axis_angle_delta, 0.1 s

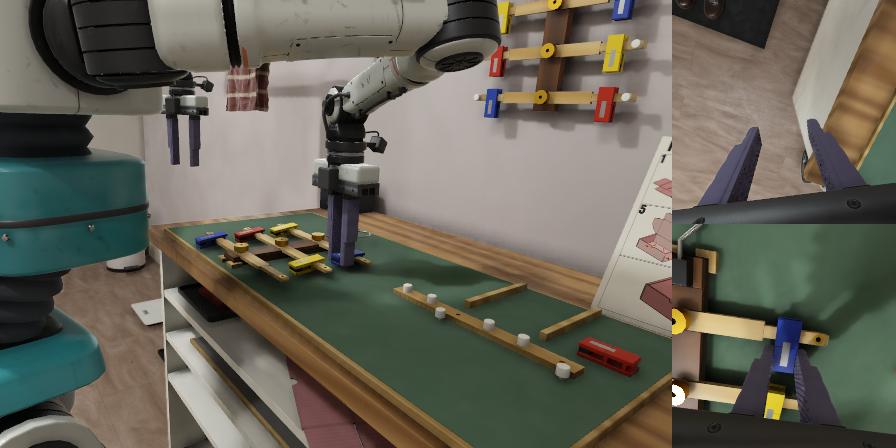R 444 -181 33, 0 0 -100, -25 -97 0, 24. L 523 412 140, 0 0 -100, 24 -97 0, 54. Base. Camera -180 -663 279, 76 61 -23, 63 -78 4

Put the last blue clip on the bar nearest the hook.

right position: 0.0 0.0 0.0; gripper: 6.4
left position: 0.0 0.0 0.0
base: 0.0 0.0 0.0
